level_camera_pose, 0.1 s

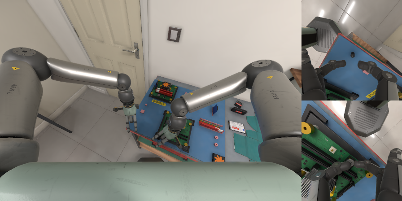R 114 654 188, -3 100 -1, -92 -3 -38, 6, tips 0 -12 128, 23 97 134, 0 12 131, -23 100 131. L -125 624 314, 0 100 -4, -12 4 99, 25, tips 0 23 129, 23 -103 129, 0 -20 130, -23 -103 129. Base. Head 0 54. Camera 691, 0 81 59, 100 0 0
R528663297497600499408497462006t500500500i500500500m500500500r500500500 L469656328500600496488504599025t500500500i500500500m500500500r500500500 B500500500 E500500

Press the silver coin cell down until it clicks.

R529662298494600497408493461030t500483508i500504496m500507501r500503497 L469656329500600496488504599025i500501500
